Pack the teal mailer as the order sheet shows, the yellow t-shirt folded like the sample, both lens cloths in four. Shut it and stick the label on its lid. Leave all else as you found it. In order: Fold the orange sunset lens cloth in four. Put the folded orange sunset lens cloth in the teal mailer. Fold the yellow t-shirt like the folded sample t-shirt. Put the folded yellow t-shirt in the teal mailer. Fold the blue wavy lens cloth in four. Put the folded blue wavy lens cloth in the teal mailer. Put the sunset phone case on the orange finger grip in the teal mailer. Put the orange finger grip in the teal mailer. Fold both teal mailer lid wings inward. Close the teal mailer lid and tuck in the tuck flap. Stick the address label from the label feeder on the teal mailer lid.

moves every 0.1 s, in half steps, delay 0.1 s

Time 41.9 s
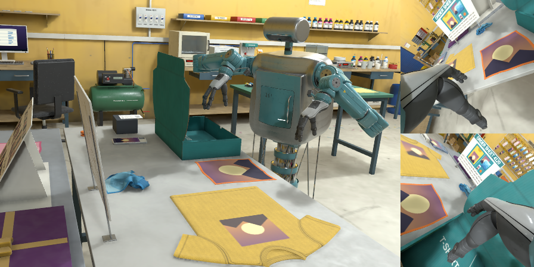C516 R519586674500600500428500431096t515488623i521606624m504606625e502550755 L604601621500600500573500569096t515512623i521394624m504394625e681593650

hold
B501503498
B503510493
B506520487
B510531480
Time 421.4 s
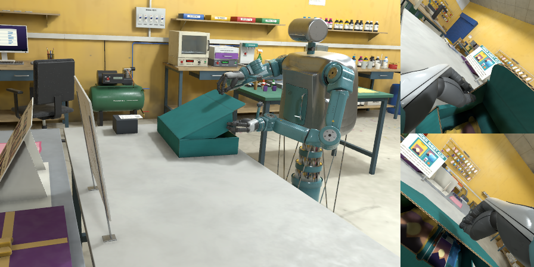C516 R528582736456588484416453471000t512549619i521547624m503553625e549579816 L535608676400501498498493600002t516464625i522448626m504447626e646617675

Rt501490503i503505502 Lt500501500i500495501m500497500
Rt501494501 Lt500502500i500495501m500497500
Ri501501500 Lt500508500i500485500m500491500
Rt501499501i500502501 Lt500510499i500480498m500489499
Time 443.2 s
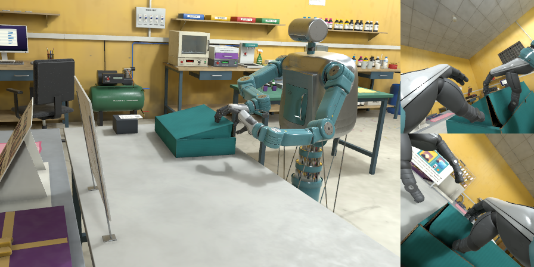C516 R529612694443580482424440475061t515507624i521583626m504583625e564580781 L537603669447540575553584492084t516503625i521404626m504404626e632606666

R504498502506500482500t501500500i500500501m500499500
R504496502508500475500t500499500i500501500m500501500
R507498502509500474500t500498500i500501500m500501500
R507498502509500474500t500497500i500501500m500501500
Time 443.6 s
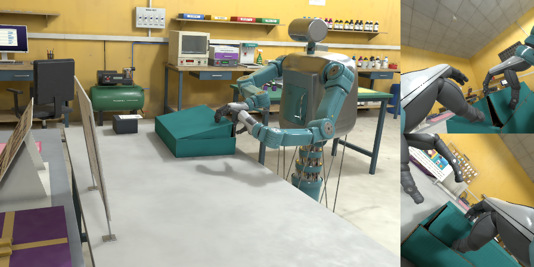C516 R530611694452586484418449474063t515507624i521585626m504585626e563579781 L537603669447540575553584492084t516503625i521404626m504404626e632606666

R507500502509500477500t500496500i500501500m500501500e495480497
R508502501507500481500t500492500i500508500m500508500
R510506502505500485500t500490500i500514499m500512499e495482497
R510512502504500489500t500493500i500513499m500512499e497490500
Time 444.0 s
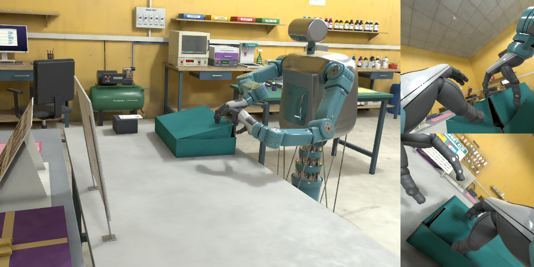C516 R532611695466594490411465471073t515502624i521590626m504591626e562575781 L537603669447540575553584492084t516503625i521404626m504404626e632606666

R505514503502500493500i500509498m500508499
R504518502500500494500
R504522502
R501522502i499499501m500498501
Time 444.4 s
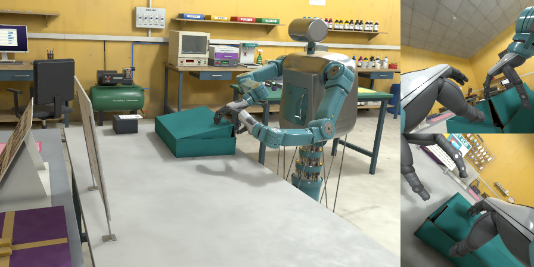C516 R534613695472595491409470471094t515495624i521604624m504604624e562574781 L537603669447540575553584492084t516503625i521404626m504404626e632606666

R501520502i499497501m500497501
R500520500i500496501m500496501
R500520500i500495501m500495501
R501518502i500496501m500495501
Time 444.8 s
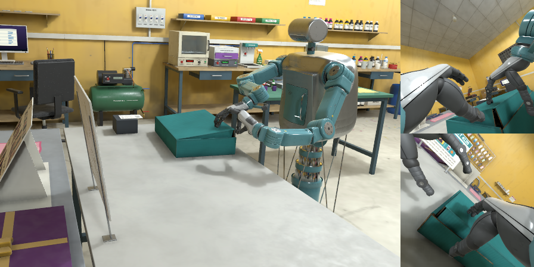C516 R534617696472596491409470471093t515495624i521603625m504603625e563576781 L537603669447540575553584492084t516503625i521404626m504404626e632606666

R501516502i500496501m500495501
R501512502i500496501m500494501
R502510499
Rm499495501
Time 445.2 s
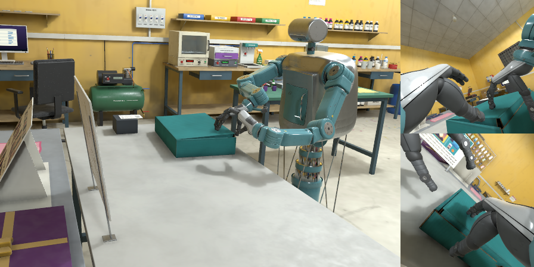C516 R535620696472596491409471471090t515495624i521599625m504601625e563578781 L537603669447540575553584492084t516503625i521404626m504404626e632606666

Ri500498500m499495501
hold
Rm500495500
hold
R501504502m500495500
R501506502i501500500
R500508500m501495500
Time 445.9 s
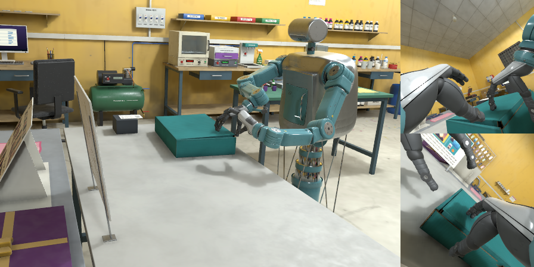C516 R535620696472596491409470471088t515495624i521597626m504599625e563578781 L537603669447540575553584492084t516503625i521404626m504404626e632606666

R500510500i500501500
R500510500
R500508500m500497500
hold
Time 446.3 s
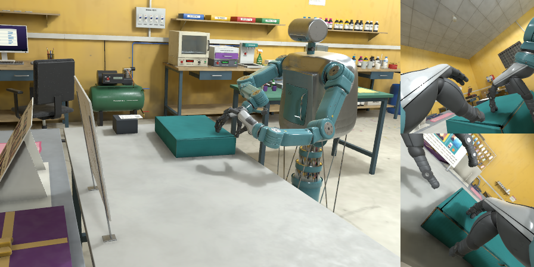C516 R535622696472596491409471471088t515495624i521598626m504597625e564579781 L537603669447540575553584492084t516503625i521404626m504404626e632606666

R502504499
Rm500498501
hold
Rm500498501
R500500500t500503500i500498500m500496500 Lt499498500i500502500m500502500
R500490500t500509500i500492500m500491500 L500500500496500498500t499493500i500508500m500508500
